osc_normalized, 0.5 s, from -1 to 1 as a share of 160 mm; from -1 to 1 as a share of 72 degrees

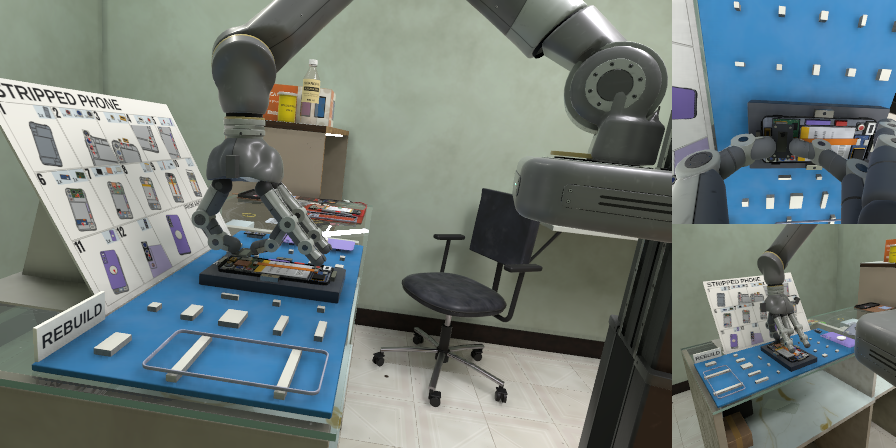R 537 204 48, -7 -2 -100, -96 -27 7, 15, tips 0 -22 157, 30 119 162, 0 17 160, -30 116 164. Base. Camera 192 749 240, 34 -92 -21, -93 -37 10

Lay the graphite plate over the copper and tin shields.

[-0.004, -0.005, -0.053, -0.001, -0.003, 0.003, 0.81, 0.000, 0.000, 0.000, 0.000, 0.000, 0.000, 0.000, 0.000, 0.000, 0.000, 0.000, 0.000, 0.000, 0.000, 0.000]
